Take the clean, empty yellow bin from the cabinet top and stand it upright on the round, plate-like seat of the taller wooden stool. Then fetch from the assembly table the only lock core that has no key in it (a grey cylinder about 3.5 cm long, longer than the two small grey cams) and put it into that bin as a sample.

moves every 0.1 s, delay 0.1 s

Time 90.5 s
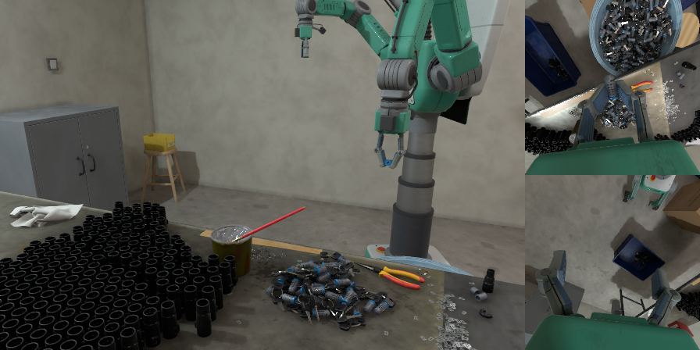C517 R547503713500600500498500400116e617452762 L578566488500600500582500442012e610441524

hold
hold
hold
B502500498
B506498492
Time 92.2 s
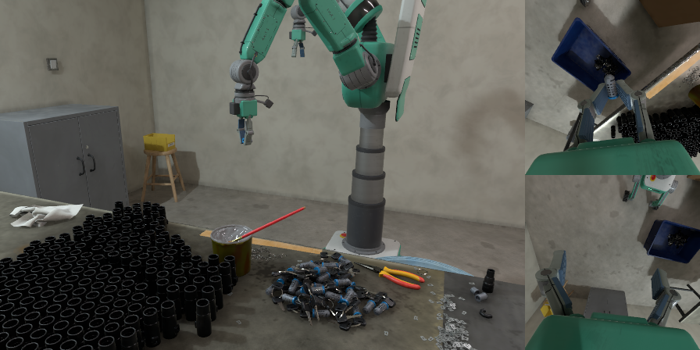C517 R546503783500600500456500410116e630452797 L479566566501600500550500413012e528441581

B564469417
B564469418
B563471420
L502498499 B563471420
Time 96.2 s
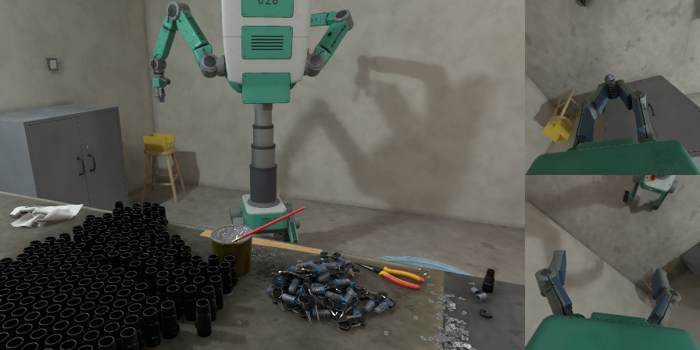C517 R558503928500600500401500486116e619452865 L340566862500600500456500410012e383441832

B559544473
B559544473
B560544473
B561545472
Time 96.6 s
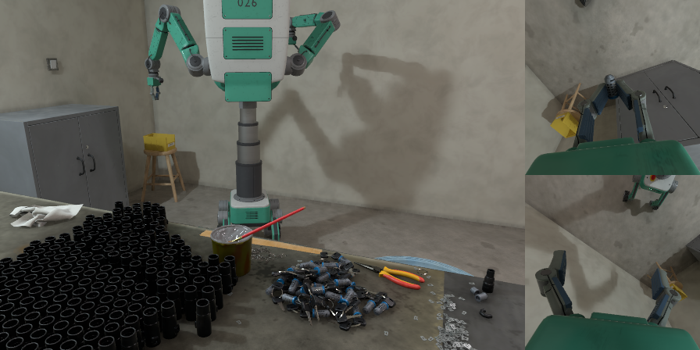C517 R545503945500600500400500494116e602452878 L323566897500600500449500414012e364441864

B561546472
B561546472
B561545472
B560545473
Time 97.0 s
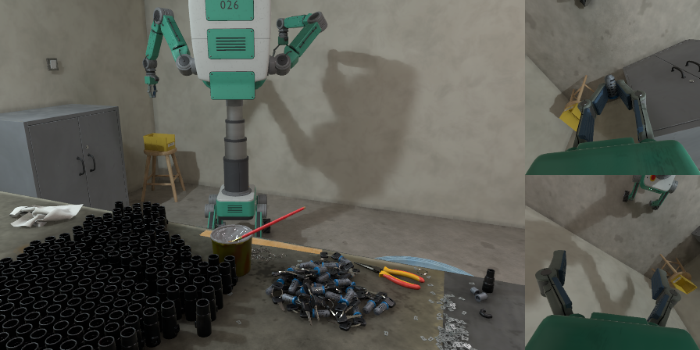C517 R534503965500600500400500503116e585452893 L309566936500600500442500419012e346441900

B560545473
B560544472
B560544472
B559544473
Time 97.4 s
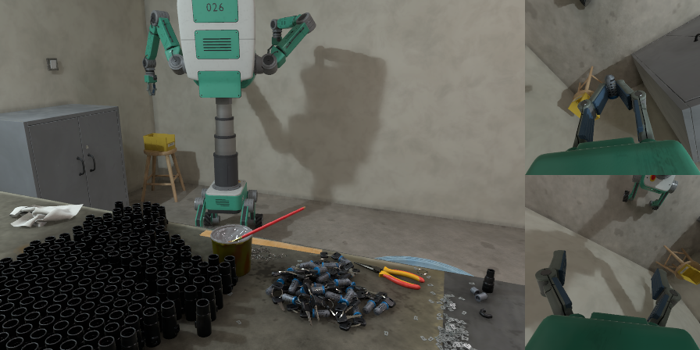C517 R525502985500600500401500511116e569452909 L298566975500600500435500424012e332441936

B557543474
B557542474
B555541475
B554540476
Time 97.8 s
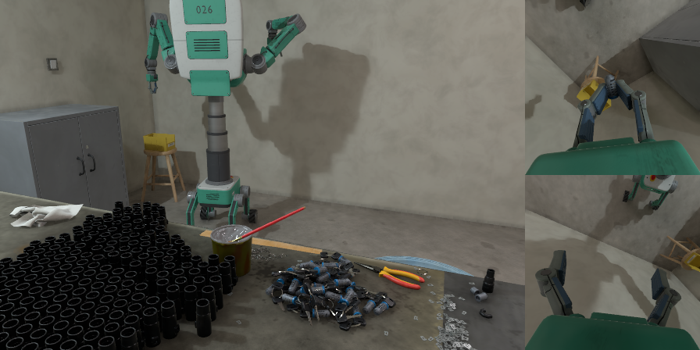C517 R517503999500600500402500519116e555452926 L290566999500600500429500429012e321441971

B552539476
B550538477
B549537477
B547535478
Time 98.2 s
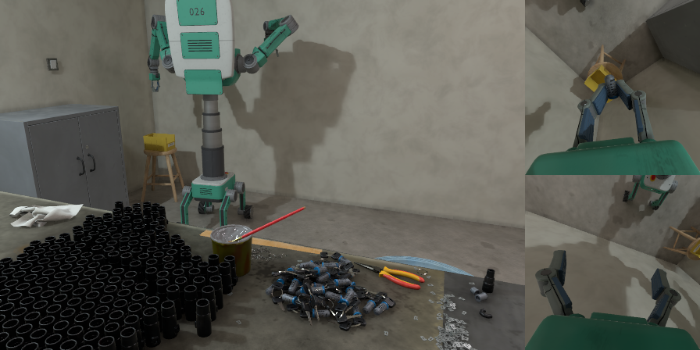C517 R512503999500600500403500526116e544452941 L286566999500600500424500435012e314441999

B544533480
B542532481
B540530482
B538528482
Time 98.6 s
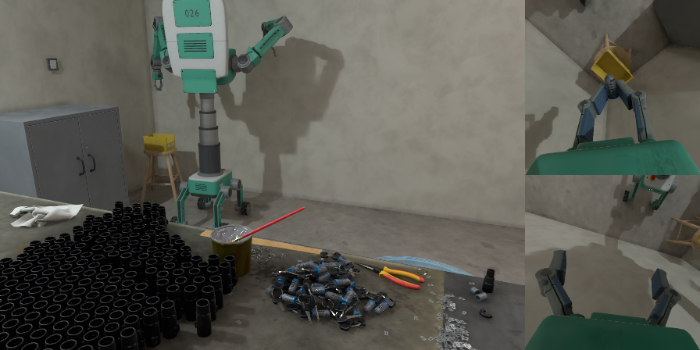C517 R508503999500600500405500532116e536452956 L285566999500600500420500439012e310441999

B535526484
B532525485
B530523486
B527520488
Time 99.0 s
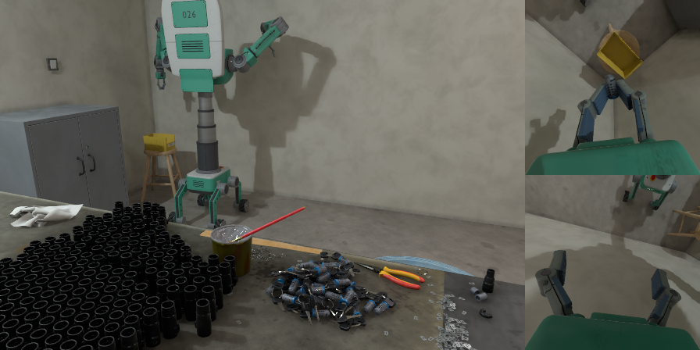C517 R507503999500600500407500536116e529452967 L285566999500600500418500443012e308441999

B524518489
B521516490
B519514491
B516512493
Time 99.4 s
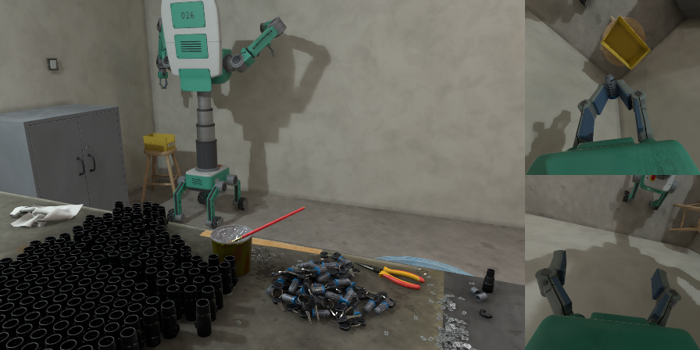C517 R506503999500600500408500539116e526452976 L286566999500600500416500446012e307441999

B512510495
B509508496
B506505497
hold
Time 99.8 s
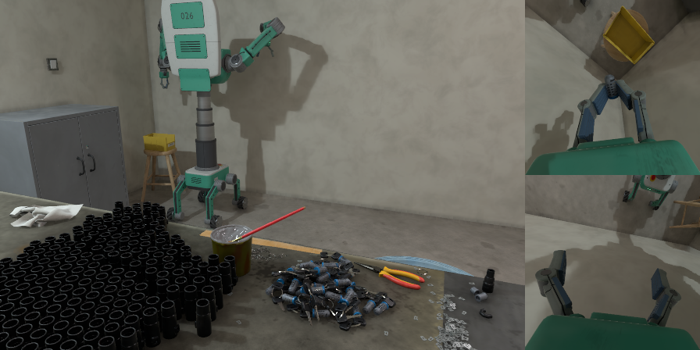C517 R505503999500600500409500541116e524452980 L286566999500600500415500447012e307441999

hold
hold
hold
hold
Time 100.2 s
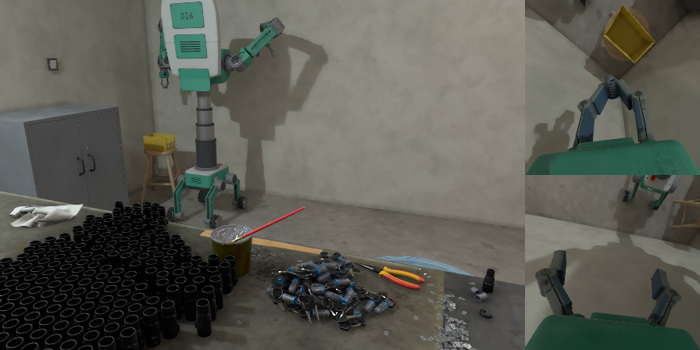C517 R505503999500600500409500541116e523452981 L286566999500600500415500448012e307441999

hold
hold
hold
hold
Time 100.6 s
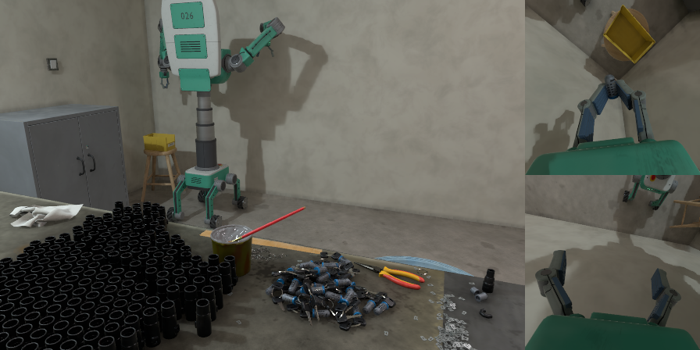C517 R505503999500600500409500541116e523452981 L286566999500600500415500448012e307441999

L500500498
L497509496500497500500
L494521494500494500500
L491534491500491500500
L489543489501490500500
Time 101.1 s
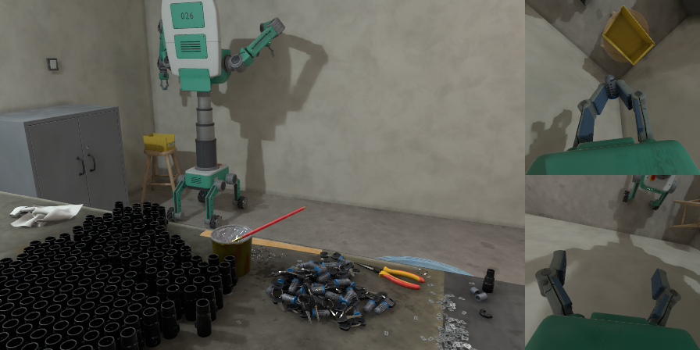C517 R505503999500600500409500541116e523452981 L285571999500600500417500444012e305444999

L487549488501488500500
L486549488500488500500
L486549487500488500500
L487548487501488500500
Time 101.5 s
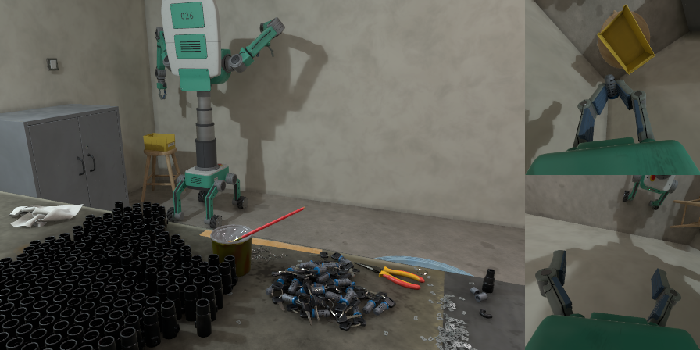C517 R505503999500600500409500541116e523452981 L280592999500600499428500431012e295458999

L487548487501487500500
L487548487501487500500
L488548488501488500500
L488548488501488500500
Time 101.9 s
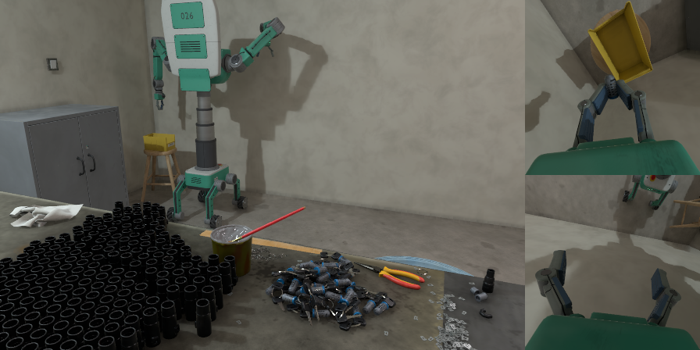C517 R505503999500600500409500541116e523452981 L274614999500600500443500418012e283477999

L488549487500488501500
L488549488500488501500
L489548490501489500500
L492546491501490499500
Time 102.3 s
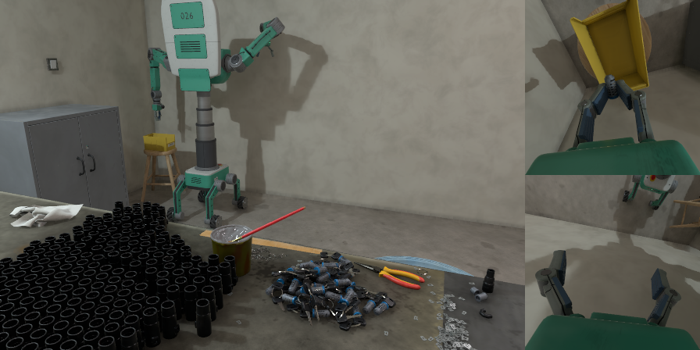C517 R505503999500600500409500541116e523452981 L268637999500600499458499409012e274498999

L494544493501494500500
L496542496
L499542498
L500542498
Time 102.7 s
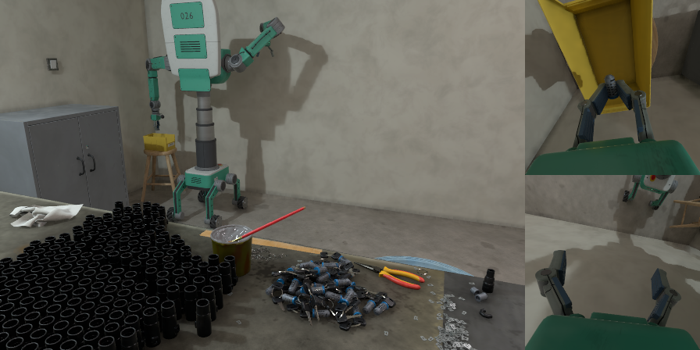C517 R505503999500600500409500541116e523452981 L265658999500600500467500405012e270519999

L500542498
L500542499
L501541499
L501539499
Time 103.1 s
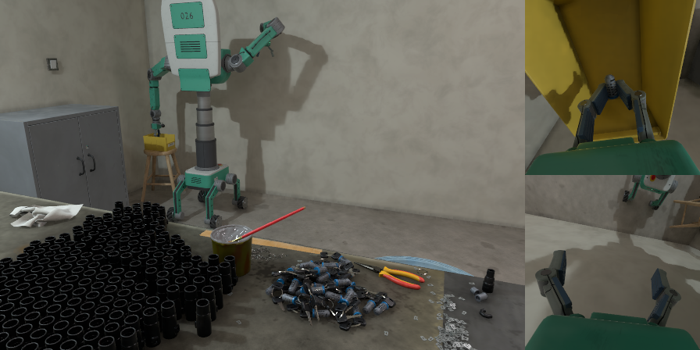C517 R505503999500600500409500541116e523452981 L265677999500600500467500406012e273539999

L501532498
L501522498
L500514499
L500509500
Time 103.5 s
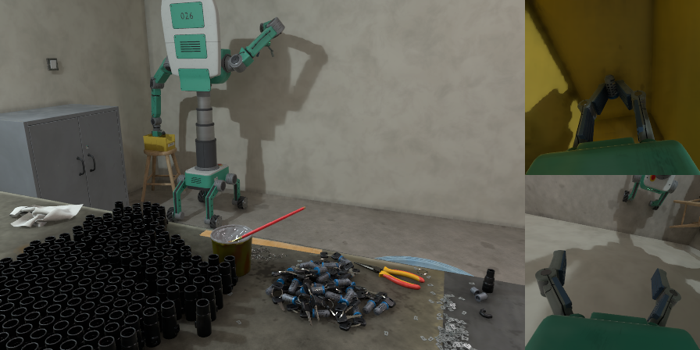C517 R505503999500600500409500541116e523452981 L265692999500600500467500406012e278555999

L501504500
hold
hold
hold
hold
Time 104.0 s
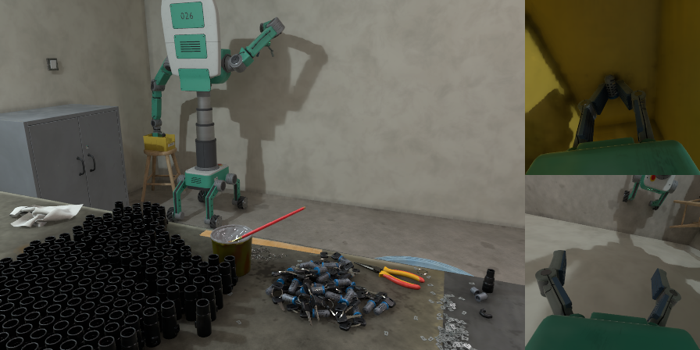C517 R505503999500600500409500541116e523452981 L265695999500600500467500406012e279558999

hold
hold
hold
L500498499500500500524
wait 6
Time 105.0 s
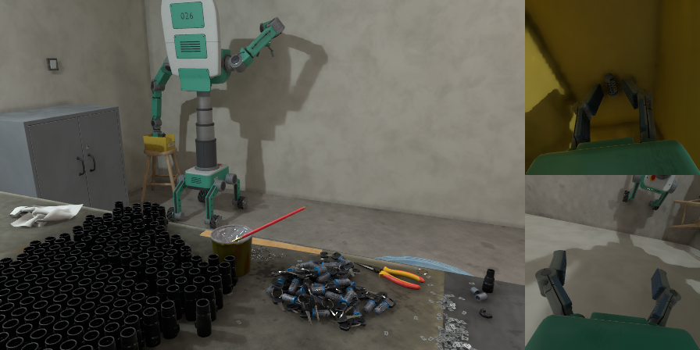C517 R505503999500600500409500541116e523452981 L265695999500600500467500406036e279558999

hold
L500492500
L500482500
L500469500
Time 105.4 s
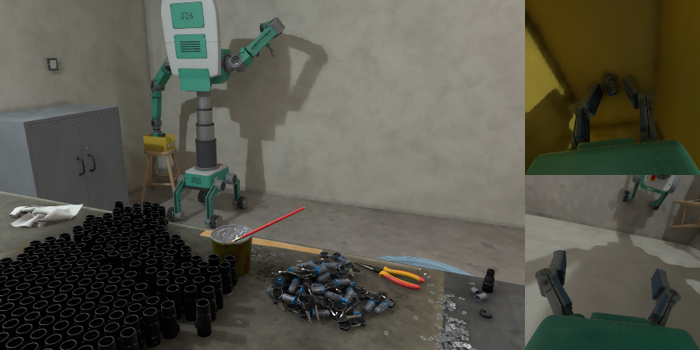C517 R505503999500600500409500541116e523452981 L265694999500600500467500406036e279557999

L501457499
L500449499
L500447499
L500446499
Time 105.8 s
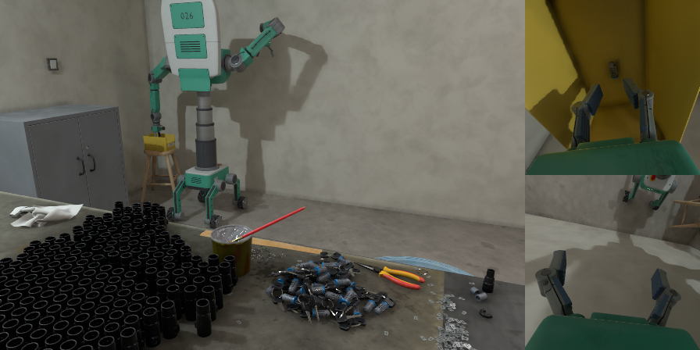C517 R505503999500600500409500541116e523452981 L265678999500600500467500406036e272539999

L500446498
L500447499
L500448499
L499455499
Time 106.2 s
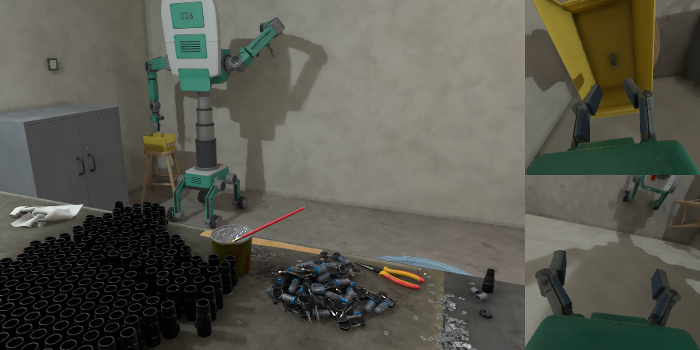C517 R505503999500600500409500541116e523452981 L265655999500600501467501406036e269516999

L499465499
L499478500
L499490500
hold
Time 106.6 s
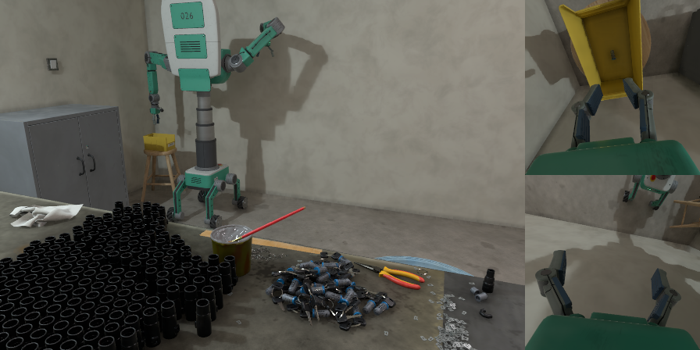C517 R505503999500600500409500541116e523452981 L265640999500600500467500406036e269502999

L500498500
hold
hold
hold
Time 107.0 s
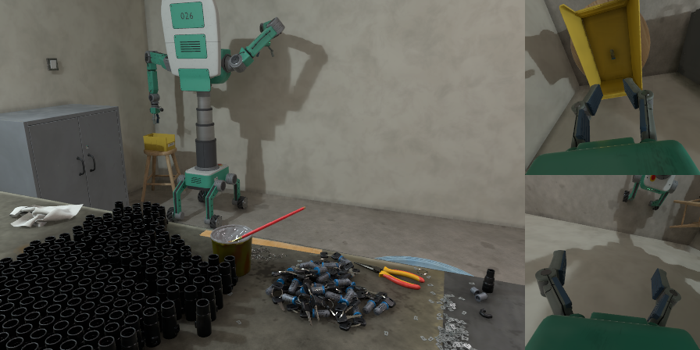C517 R505503999500600500409500541116e523452981 L265640999500600500467500406036e270501999

hold
hold
hold
hold
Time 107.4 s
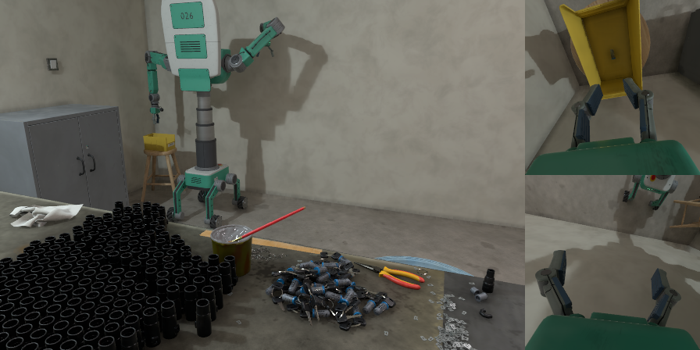C517 R505503999500600500409500541116e523452981 L265640999500600500467500406036e270501999

hold
hold
hold
hold
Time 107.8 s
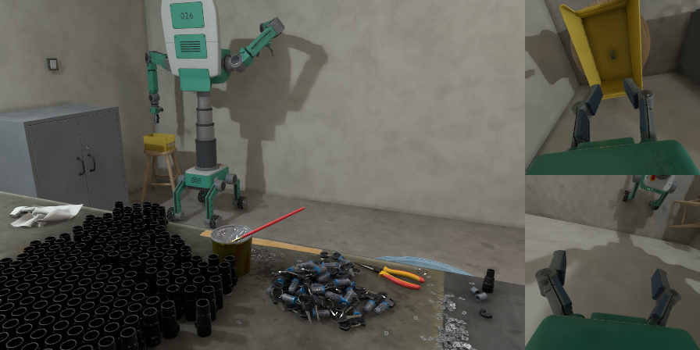C517 R505503999500600500409500541116e523452981 L265640999500600500467500406036e270501999

done
